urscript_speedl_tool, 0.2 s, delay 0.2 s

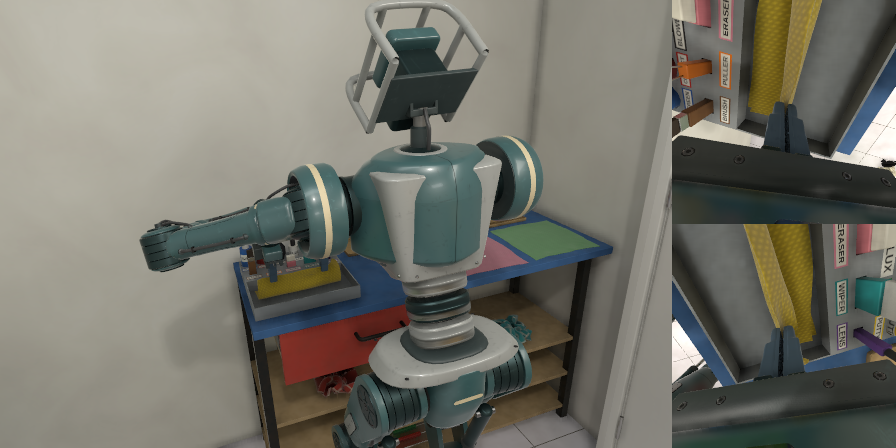R -74 608 1190, -5 98 17, -31 -18 93, 2. L -216 607 1140, -5 98 18, 31 19 -93, 2. Base. Camera 685, -2 37 93, 100 6 0

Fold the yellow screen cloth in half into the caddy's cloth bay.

speedl(in_tool([-0.002, -0.057, 0.041, -0.17, -0.01, 0.00]), a=5) # right
rq_move(255) # right
speedl(in_tool([0.003, 0.057, 0.041, 0.16, 0.00, 0.00]), a=5) # left
rq_move(255) # left
set_base([0.000, 0.000, 0.00])
